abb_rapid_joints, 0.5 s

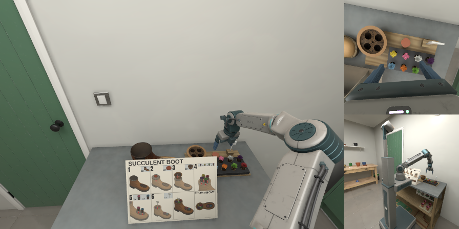R joints 50 54 52 87 134 -52 -4, 646 -178 181, 17 5 -98, 27 -96 0, 98. Torso joints 591. Base. Camera 12 146 822, 83 -4 -55, -5 -100 0
MoveAbsJ [50.4,54.5,51.7,86.8,134.3,-51.9,-4.1], vmax, fine, tool0;
g_MoveTo 97.7;
Set_torso [591.0];
Set_base [0.0,0.0,0.0];

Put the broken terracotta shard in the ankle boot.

MoveAbsJ [35.8,71.3,45.2,59.9,132.5,-64.1,-6.9], vmax, fine, tool0;
g_MoveTo 58.1;
Set_base [-0.1,0.0,0.0];
